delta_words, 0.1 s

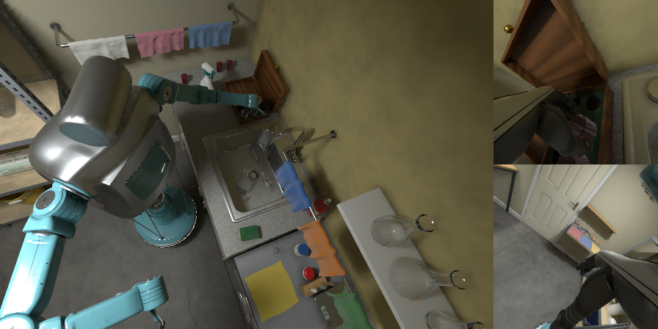R -234 946 -91, 0 100 0, -98 0 -21, 96, tips 15 -12 123, 21 106 124, 4 106 125. L 233 1214 905, 0 100 1, -40 0 -92, 54, tips 15 -12 124, 21 -81 125, 4 -81 126. Base. Camera 1278, 14 91 40, 99 -15 0

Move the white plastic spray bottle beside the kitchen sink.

L up 12 away 1 open 1t500500500i500500500m500500500 B500500500
